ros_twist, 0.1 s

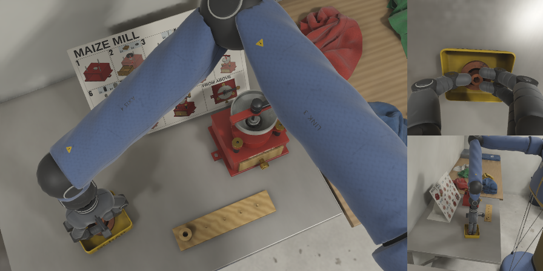R 628 155 18, 0 1 -100, -4 100 1, 14, tips 0 -19 157, 15 17 160, -15 20 160. Base. Camera 249 66 1213, 35 -19 -92, -50 -86 -1

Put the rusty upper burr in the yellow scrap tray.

twist: {linear: {x: 0.001, y: -0.004, z: -0.014}, angular: {x: 0.00, y: 0.00, z: 0.00}}
gripper: {position: 0.000}
thumb: {thumb_x: 0.000, thumb_y: -0.019, thumb_z: 0.013}
index: {index_x: 0.000, index_y: 0.025, index_z: 0.024}
middle: {middle_x: 0.000, middle_y: 0.000, middle_z: 0.000}
cmd_vel: {linear: {x: 0.000, y: 0.000}, angular: {z: 0.00}}
